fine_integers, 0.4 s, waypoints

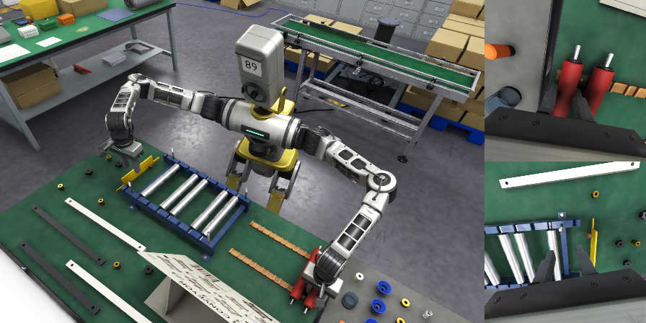R 415 -355 187, 0 0 -100, 0 -100 0, 39. L 485 390 22, 0 0 -100, -15 -99 0, 29. Base. Camera 948 293 997, -65 -26 -71, -42 91 5
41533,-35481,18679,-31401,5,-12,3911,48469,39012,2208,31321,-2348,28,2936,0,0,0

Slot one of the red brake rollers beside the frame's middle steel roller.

41557,-35477,18659,-31409,155,-14,3911,48418,38729,4097,31302,-2441,-7,13,40,-17,0
